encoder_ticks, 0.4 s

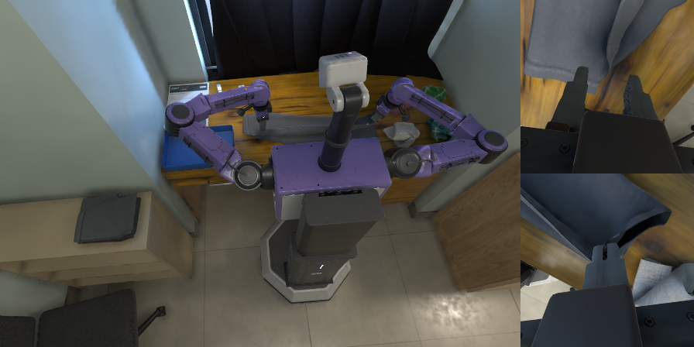R joints 123 89 55 128 -64 -89 22, 418 -318 109, 17 16 -97, 67 -74 0, 2. L joints 120 52 57 121 -59 -85 9, 445 187 111, 9 0 -100, -98 -19 -9, 40. Torso joints 658. Base. Camera -386 203 1179, 47 1 -88, -7 -100 -4
3450,3066,2669,3505,1321,1037,2302,2,3409,2637,2699,3422,1380,1079,2151,40,658,0,0,2048

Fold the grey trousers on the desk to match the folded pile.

3459,3193,2676,3551,1301,1051,2216,1,3408,2636,2699,3421,1380,1079,2151,40,658,0,0,2048
